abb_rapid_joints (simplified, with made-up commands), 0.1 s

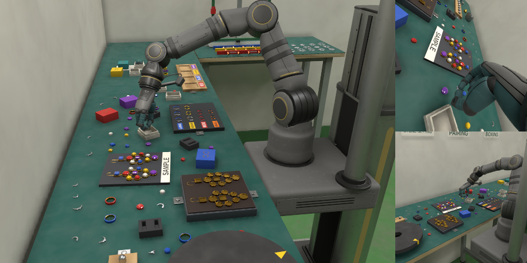R joints 71 31 62 101 11 52 -81, 478 -47 47, 1 0 -100, 51 86 0, 0, tips 15 31 90, 16 45 91, 5 37 55. Torso joints 396. Base. Camera 447 901 504, -11 -89 -45, -99 12 0
MoveAbsJ [70.7,30.9,62.1,101.3,10.7,52.2,-80.7], v10, fine, tool0;
g_MoveTo 0.0;
Set_thumb [14.7,30.9,90.3];
Set_index [15.8,44.8,91.3];
Set_middle [5.4,36.9,54.5];
Set_torso [395.6];
Set_base [0.0,0.0,0.0];

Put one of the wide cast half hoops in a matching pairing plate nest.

MoveAbsJ [88.1,30.5,67.4,105.1,10.3,65.7,-99.1], v800, fine, tool0;
Set_thumb [14.6,34.6,88.3];
Set_index [15.7,42.5,89.2];
